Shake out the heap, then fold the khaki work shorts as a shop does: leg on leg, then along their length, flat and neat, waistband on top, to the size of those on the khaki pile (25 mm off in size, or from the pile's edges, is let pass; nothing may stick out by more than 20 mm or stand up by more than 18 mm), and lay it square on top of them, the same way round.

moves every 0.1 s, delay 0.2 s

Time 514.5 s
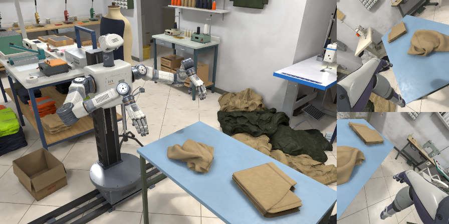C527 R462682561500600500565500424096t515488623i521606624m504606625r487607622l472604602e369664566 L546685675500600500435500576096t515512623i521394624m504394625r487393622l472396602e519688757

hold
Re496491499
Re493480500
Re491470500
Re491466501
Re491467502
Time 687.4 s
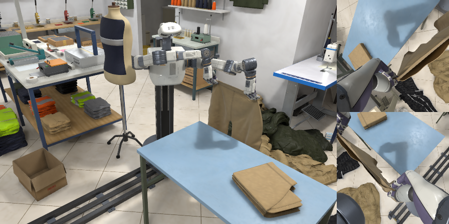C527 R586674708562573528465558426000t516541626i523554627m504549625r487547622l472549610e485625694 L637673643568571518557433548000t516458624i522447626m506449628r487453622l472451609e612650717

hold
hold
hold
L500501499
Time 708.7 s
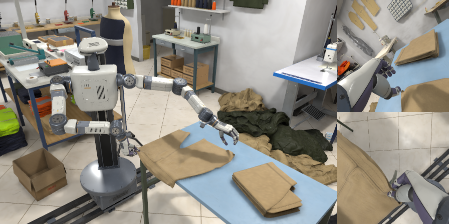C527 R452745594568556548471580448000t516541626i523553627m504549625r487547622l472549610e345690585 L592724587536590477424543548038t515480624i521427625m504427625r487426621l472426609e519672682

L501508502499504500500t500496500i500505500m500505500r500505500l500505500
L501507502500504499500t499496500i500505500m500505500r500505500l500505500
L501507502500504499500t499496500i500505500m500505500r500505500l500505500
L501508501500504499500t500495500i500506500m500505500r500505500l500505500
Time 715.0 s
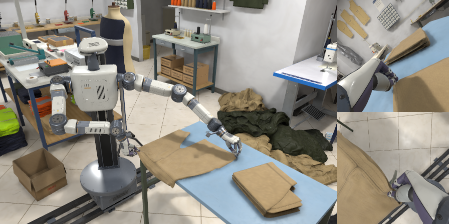C527 R452745594568556548471580448000t516541626i523553627m504549625r487547622l472549610e345690585 L602741584533589468437546562000t513455623i522452625m504451625r487453622l472451609e517677667

L498478518501507501500
L498479522501509501500t503493498i499504498m500501499r500496500l500496500
L496481523501509501500e502479523
L495485524501508501500t503492497e501490530
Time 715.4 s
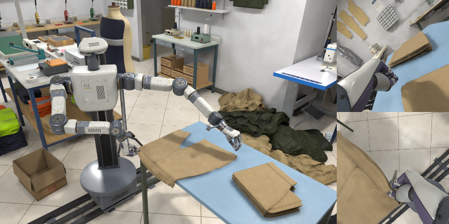C527 R452745594568556548471580448000t516541626i523553627m504549625r487547622l472549610e345690585 L601734587531590468438545564000t513455623i522452625m504451625r487453622l472451609e519666671

L495489522500507500500t502489495i499508497m500503499
L496490519500506500500t501494497i499505498m500502499
L495490518500505500500t501500499i499502499m501500500
L493489523501506501500i499502499
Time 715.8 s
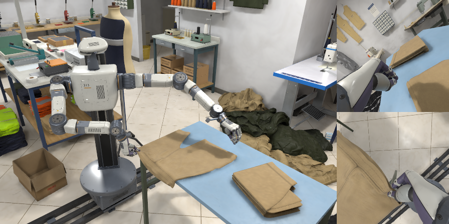C527 R452745595568556548471580448000t516541626i523553627m504549625r487547622l472549610e345690585 L599726596526590465445544571000t514455623i522449626m504450625r487449621l472447609e519661680

L491487533501508500500e494517542
L491485543501510500500t500499500m500501500e490516546
L488484548500512500500e486515547
L486486548500512501500e486516542
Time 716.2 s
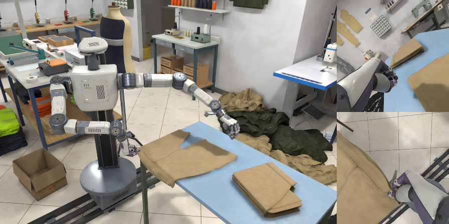C527 R452745594568556548471580448000t516541626i523553627m504549625r487547622l472549610e345690585 L597723604523590464451543576000t514457623i522448626m504450625r487449622l472447609e518666694

L484489546500511502500e484515538
L484494542499508505500e486511531
L485497536497500509500
L485500532496494512500
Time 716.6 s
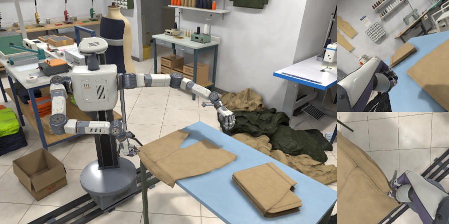C527 R452745595568556548471580448000t516541626i523553627m504549625r487547622l472549610e345690585 L591717622517591461462542582000t514457623i522448626m504450625r487449622l472447609e513672710

L486501530496490514500
L486500529496489515500
L487500528496489515500
L487500528496489515500e485495523
